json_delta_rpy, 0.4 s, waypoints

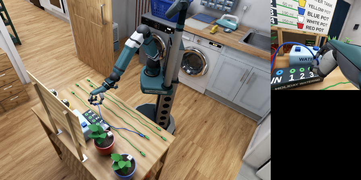R 447 470 142, 8 62 -78, 91 28 32, 4, tips 18 33 106, 18 58 108, 6 45 63. Base. Camera 170 1245 1038, 1 -73 -69, -100 -6 4

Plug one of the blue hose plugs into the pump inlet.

{"arm": {"position": {"x": -55.2, "y": 84.5, "z": -26.4}, "rotation": {"roll": 18.8, "pitch": 15.9, "yaw": 0.3}, "grip": 0.00, "thumb": {"thumb_x": 0.2, "thumb_y": 5.8, "thumb_z": -3.1}, "index": {"index_x": 1.0, "index_y": -7.0, "index_z": -4.0}, "middle": {"middle_x": 0.0, "middle_y": 0.0, "middle_z": -0.1}}, "base": {"forward": 0.1, "left": 0.0, "turn_left": 0.0}}
